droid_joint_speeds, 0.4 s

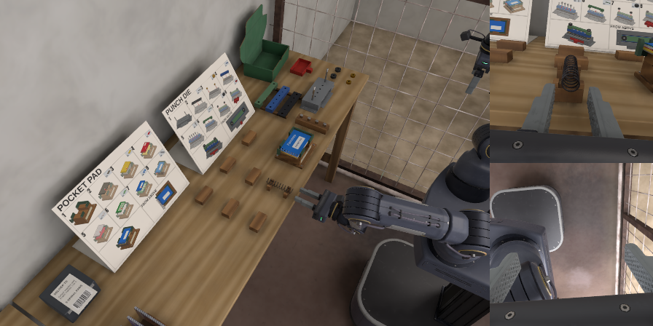R joints -13 -29 -5 105 -23 106 2, 201 -325 353, 0 0 -100, 0 -100 0, 110. L joints 17 69 6 114 -15 -91 154, 578 192 31, 100 0 0, 0 -100 0, 34. Torso joints 496. Base. Camera 342 1005 1196, 32 -55 -77, -86 -50 0

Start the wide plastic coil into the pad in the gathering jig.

[0.00, 0.00, 0.00, 0.00, 0.00, 0.00, 0.00, 0.00, -0.01, 0.00, 0.03, -0.16, 0.02, 0.17, 0.02, 0.69, 0.000, 0.000, 0.000, 0.000]
